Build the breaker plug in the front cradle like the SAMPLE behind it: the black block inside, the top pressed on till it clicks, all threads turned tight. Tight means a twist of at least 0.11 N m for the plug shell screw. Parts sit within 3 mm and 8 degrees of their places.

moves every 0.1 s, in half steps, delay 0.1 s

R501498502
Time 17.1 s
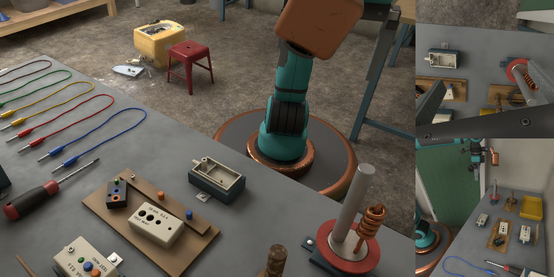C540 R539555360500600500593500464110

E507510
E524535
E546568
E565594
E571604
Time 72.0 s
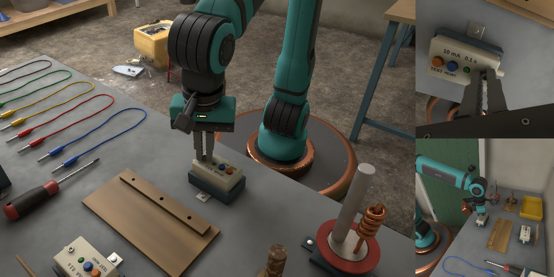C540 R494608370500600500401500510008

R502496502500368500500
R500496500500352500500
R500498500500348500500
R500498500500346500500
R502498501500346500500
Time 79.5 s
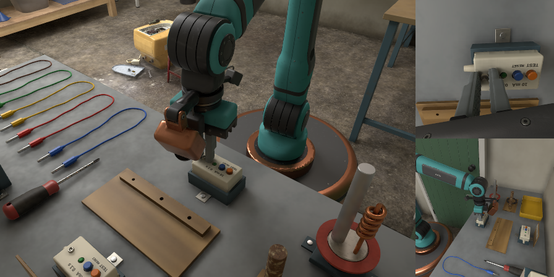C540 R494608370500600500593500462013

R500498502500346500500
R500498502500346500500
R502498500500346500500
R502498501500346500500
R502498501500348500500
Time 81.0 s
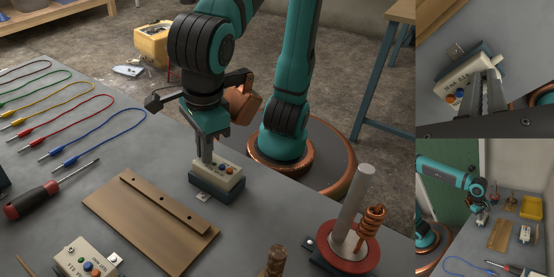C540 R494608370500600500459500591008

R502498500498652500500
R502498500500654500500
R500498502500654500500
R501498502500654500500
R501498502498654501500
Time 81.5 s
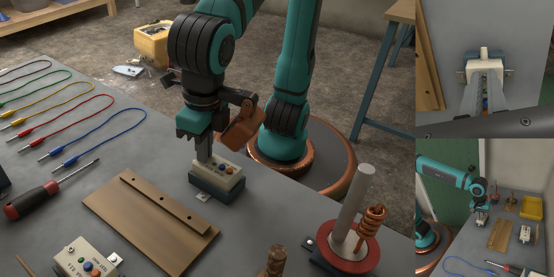C540 R494608370500600500556500583008

R501498501499654501500
R502498501499652502500
R502498501500652500500
R502498500500652500500
R502498502500654500500
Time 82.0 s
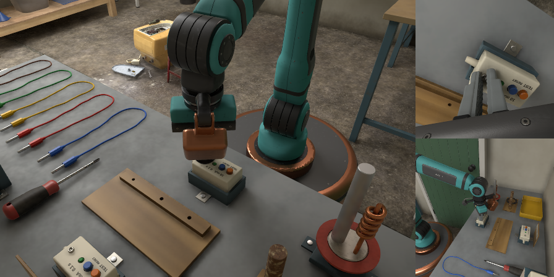C540 R494608370500600500600500494008

R501498502500654500500
R501498502500654500500
R501498502500654500500
R502498501502654501500
R502498501502654501500
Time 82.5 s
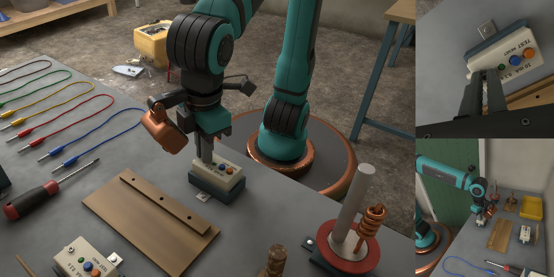C540 R494608370501600500545500411008

R502498501500654500500
R502498502500654500500
R502498502500654500500
R501498502500654500500
R501498502500652500500
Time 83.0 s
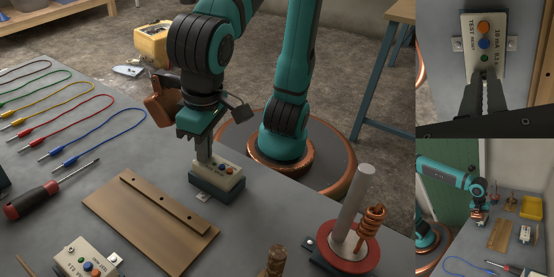C540 R494608370500600500446500416008

R501498501500652500500
R502498501500646500500
R502498501500608500500
hold
hold
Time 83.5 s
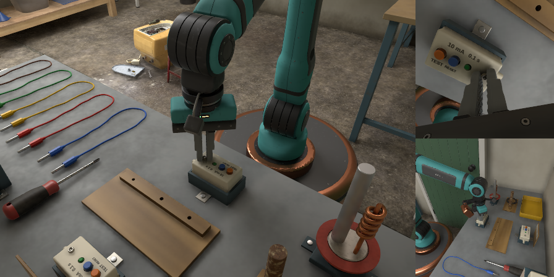C540 R494608370500600500400500499008

R502498502500508500500
hold
hold
hold
R502498502500500500505
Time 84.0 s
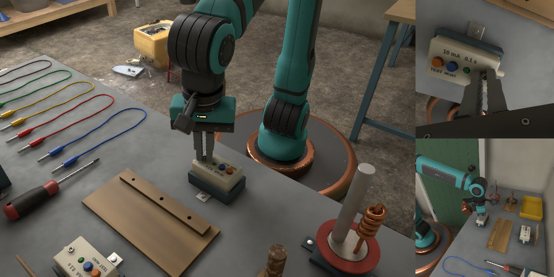C540 R494608370500600500401500510008

hold
hold
R500498500
R500498500500492500500
R500498500500456500500
R502498502500412500500
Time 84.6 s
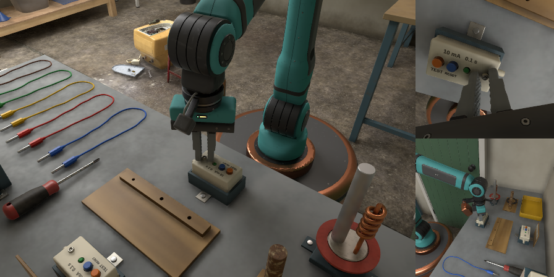C540 R494608370500600500400500509013

R502498502500376500500
R502498502500360500500
R501498502500354500500
R501498503500354500500
R500496503500352500500
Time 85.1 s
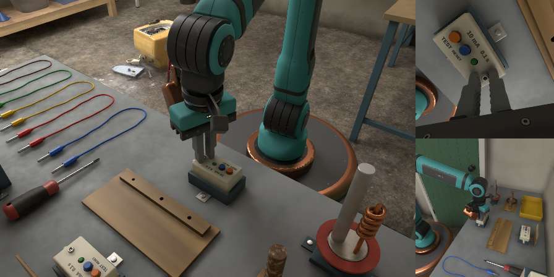C540 R495608370500600500420500440013

R501496501500352500500
R500498500498352501500
R500498500498352501500
R500498502498354500500
R502498502500354500500
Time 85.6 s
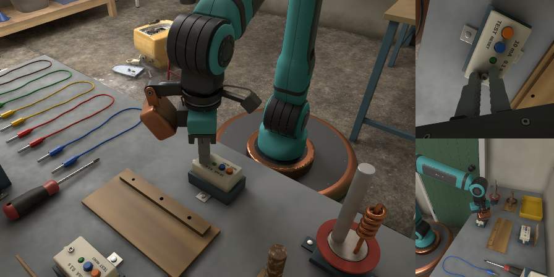C540 R494608370500600500508500400013

R501498502500354500500
R502498501500352500500
R502498501500352500500
R501498502500352500500
R501498502498352501500
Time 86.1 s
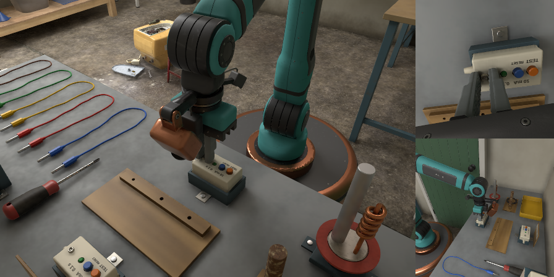C540 R494608370500600501588500452013

R501496502498352501500
R500496502500352500500
R502498502500352500500
R502498501501352498500
R502498501501352498500
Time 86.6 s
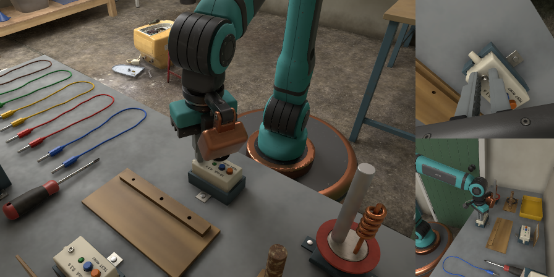C540 R494608370499600500588501548013

R502498501500354500500
R501498502500360500500
R501498502500398500500
R501498502500440500500
hold
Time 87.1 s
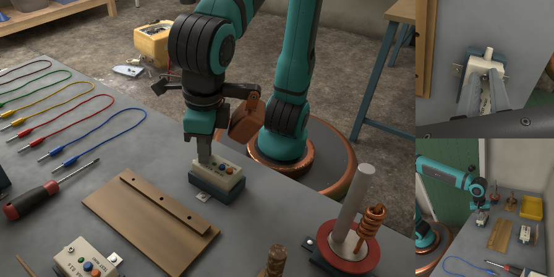C540 R495608370500600500512500599013

R500498500500492500487
hold
hold
hold
R502496502500508500500
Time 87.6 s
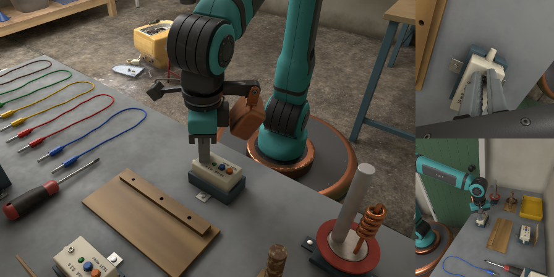C540 R494608370500600500501500600008

R502496502500546500500
R502496502500588500500
R502498502500624500500
R500498502500640500500
R501498502500644500500
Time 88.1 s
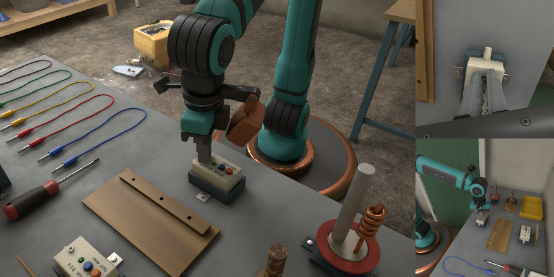C540 R494608370500600500536500593008

R501498502500646500500
R501498501500646500500
R502496501499648502500
R501496503499648502500
R502496502500648500500
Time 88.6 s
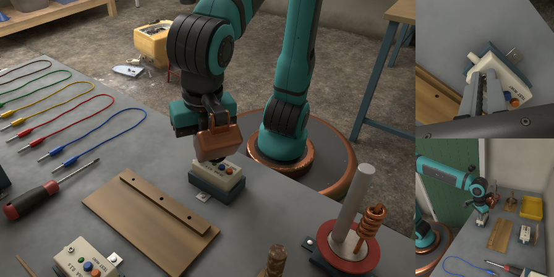C540 R494608370500600500598500522008

R502498502500648500500
R502498502500648500500
R503498501500648500500
R501496502500648500500
R501496501500646500500
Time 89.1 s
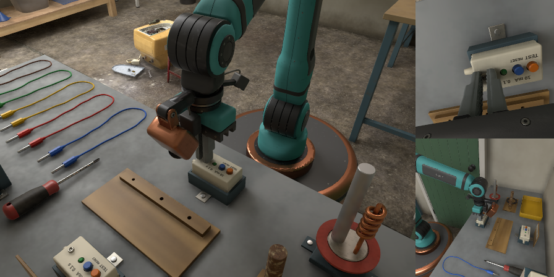C540 R494608370500600500571500429008

R502496501500646500500
R502496501500646500500
R502498502500648500500
R502498502500648500500
R502498502500648500500
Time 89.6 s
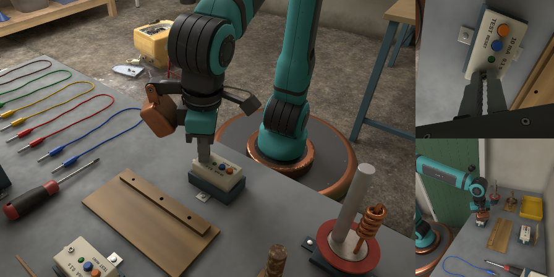C540 R494608370500600500479500402008

R503496501499648498500
R503496500499648498500
R503496500499648499500
R502498501500642500500
R501498503500604500500
